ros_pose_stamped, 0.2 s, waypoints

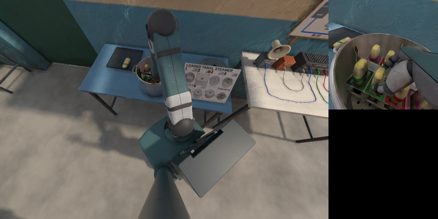R 570 -134 168, 38 27 -88, 66 -75 5, 24, tips 15 20 124, 15 73 126, 6 45 65. Base. Head -36 66. Camera -12 138 890, 33 -24 -91, -59 -81 0
pose: {position: {x: 0.5701, y: -0.1339, z: 0.1683}, orientation: {x: -0.906, y: -0.348, z: -0.233, w: 0.062}}
gripper: {position: 0.0238}
thumb: {thumb_x: 0.0151, thumb_y: 0.0200, thumb_z: 0.1243}
index: {index_x: 0.0148, index_y: 0.0730, index_z: 0.1256}
middle: {middle_x: 0.0064, middle_y: 0.0446, middle_z: 0.0652}
base: {forward: 0.0000, left: 0.0000, turn_left: 0.000}
head: {pan: -0.629, tilt: 1.150}

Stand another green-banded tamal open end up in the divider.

pose: {position: {x: 0.5704, y: -0.1339, z: 0.1680}, orientation: {x: -0.906, y: -0.349, z: -0.233, w: 0.063}}
gripper: {position: 0.0088}
thumb: {thumb_x: 0.0160, thumb_y: 0.0261, thumb_z: 0.1233}
index: {index_x: 0.0162, index_y: 0.0665, index_z: 0.1246}
middle: {middle_x: 0.0065, middle_y: 0.0447, middle_z: 0.0652}
head: {pan: -0.628, tilt: 1.150}
